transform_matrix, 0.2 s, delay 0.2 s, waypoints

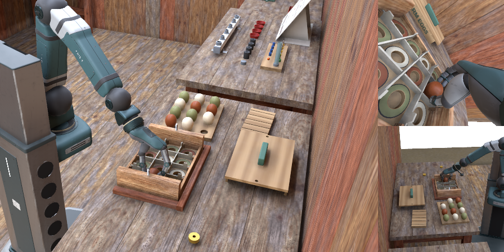R 42 -490 56, -28 -24 -93, 33 -93 14, 40, tips 15 19 124, 21 75 126, 4 72 125. Base. Camera -700 -1158 858, 68 50 -54, 62 -78 6
matrix: 0.903 0.328 -0.279 0.042 0.267 -0.935 -0.235 -0.490 -0.337 0.138 -0.931 0.056; gripper: 0.040; thumb: 0.015 0.019 0.124; index: 0.021 0.075 0.126; middle: 0.004 0.072 0.125
base: 0.000 0.000 0.000

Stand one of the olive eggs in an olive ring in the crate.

matrix: 0.906 0.324 -0.272 0.042 0.266 -0.936 -0.229 -0.491 -0.329 0.135 -0.935 0.078; thumb: 0.015 0.020 0.124; middle: 0.004 0.074 0.125
base: 0.000 0.000 -0.001
